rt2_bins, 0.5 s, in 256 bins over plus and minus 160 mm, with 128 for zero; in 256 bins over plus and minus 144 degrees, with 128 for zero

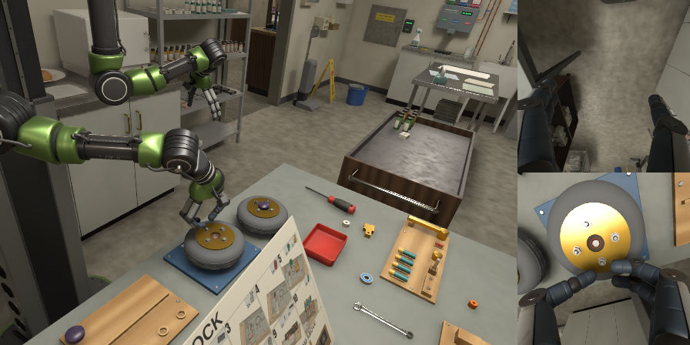R 505 102 94, 1 0 -100, -35 -94 0, 18, tips 0 -18 129, 12 17 131, -12 17 131. L 167 551 193, 4 13 -99, -98 17 -1, 126, tips 0 75 145, 12 -74 147, -12 -74 147. Base. Camera 879 -457 648, -35 79 -50, 88 46 12

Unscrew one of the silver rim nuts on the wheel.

0 128 127 113 128 128 132 219 128 128 128 128 128 128 128 128 128 128 128 128 128 128 128 0 128 128 128 128 128 128 128 128 128 128 128 128
